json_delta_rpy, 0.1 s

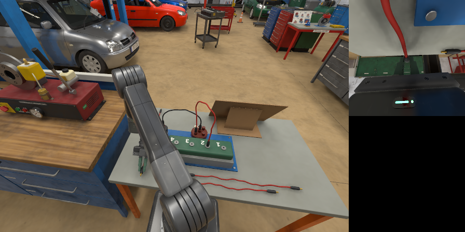R 307 251 33, -73 0 -68, 4 -100 -4, 14. Base. Camera -85 15 802, 74 11 -67, 14 -99 0

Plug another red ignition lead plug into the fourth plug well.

{"arm": {"position": {"x": 4.5, "y": -6.8, "z": 10.2}, "rotation": {"roll": 4.5, "pitch": -5.0, "yaw": 1.8}, "grip": 0.00}}
